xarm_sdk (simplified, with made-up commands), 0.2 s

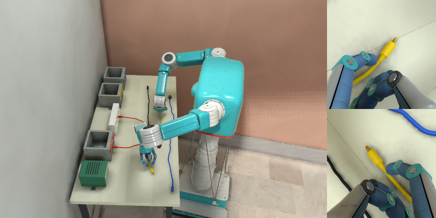R 370 -90 35, 8 -54 -84, -13 83 -55, 0, tips 0 24 80, 17 0 123, 0 -6 96, -17 0 123. L 320 374 36, -34 43 -84, -52 66 55, 0, tips 0 -23 80, 17 0 123, 0 6 96, -17 0 123. Base. Camera 59 1332 1373, 15 -72 -67, -97 -23 3
right.set_servo_cartesian([370.0, -90.0, 35.1, -146.8, -0.1, -171.4])
right.set_gripper_position(0)
right.move_thumb(0.0, 23.6, 79.6)
right.move_index(17.0, 0.0, 122.8)
right.move_middle(0.0, -5.8, 95.6)
right.move_ring(-16.9, 0.0, 123.0)
left.set_servo_cartesian([319.9, 373.9, 35.7, 146.8, -0.3, -141.4])
left.set_gripper_position(0)
left.move_thumb(0.0, -23.2, 79.6)
left.move_index(16.8, 0.0, 123.3)
left.move_middle(0.0, 6.1, 96.0)
left.move_ring(-17.0, 0.0, 123.1)
base.move(0.0, 0.0, 0.0)

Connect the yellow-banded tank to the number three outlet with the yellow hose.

right.set_servo_cartesian([370.3, -100.6, 19.8, -146.8, -0.2, -170.9])
right.move_thumb(0.0, 23.7, 85.3)
right.move_index(17.4, 0.0, 122.8)
right.move_middle(0.0, -13.8, 83.5)
right.move_ring(-17.3, 0.0, 123.0)
left.set_servo_cartesian([313.8, 382.5, 20.4, 146.9, -0.2, -141.1])
left.move_thumb(0.0, -23.2, 85.0)
left.move_index(16.7, 0.0, 123.4)
left.move_middle(0.0, 13.8, 82.9)
left.move_ring(-17.3, 0.0, 122.8)
base.move(0.2, 0.0, 0.0)
